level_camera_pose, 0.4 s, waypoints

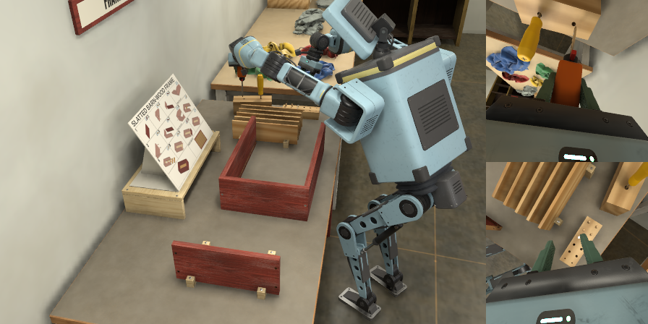R 245 934 2071, -36 91 -22, -52 0 85, 50. L -37 887 2162, 2 76 65, -100 -1 4, 42. Base. Camera 1117, -2 55 84, 100 3 0
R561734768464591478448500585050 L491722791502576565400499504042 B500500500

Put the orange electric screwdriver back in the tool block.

R561733768 L492724792503576565400500504032
